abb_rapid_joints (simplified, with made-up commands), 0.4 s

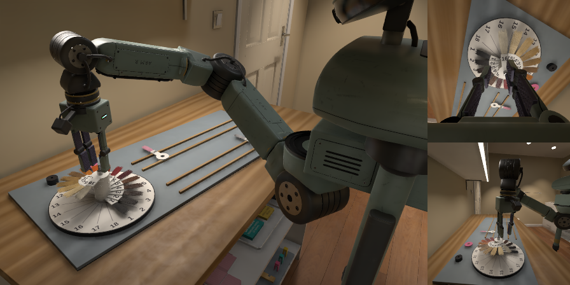R joints 30 114 -73 96 -66 106 -32, 662 174 147, 2 -6 -100, 97 24 0, 30. Torso joints 574. Base. Camera 120 564 518, 46 -76 -45, -85 -53 3
MoveAbsJ [30.1,114.1,-73.3,96.4,-65.8,105.5,-31.7], v10, fine, tool0;
g_MoveTo 30.3;
Set_torso [574.4];
Set_base [0.0,0.0,0.0];

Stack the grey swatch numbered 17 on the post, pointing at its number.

MoveAbsJ [50.2,114.3,-69.1,105.9,-61.4,105.5,-15.6], v400, fine, tool0;
Set_base [0.1,0.0,0.0];
